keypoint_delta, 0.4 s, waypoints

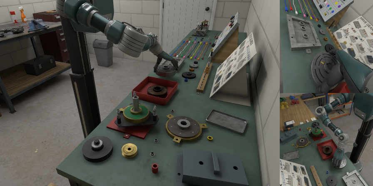R 144 472 1081, 0 100 1, 96 0 29, 96, tips 15 -16 120, 22 118 116, 4 118 118, -13 115 117, -28 108 99. Base. Camera 534, -1 51 86, 100 2 0

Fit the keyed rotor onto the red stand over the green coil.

R498487494499500500499500502t500530505i499487505m501490502r501494502l499503498 B500500500
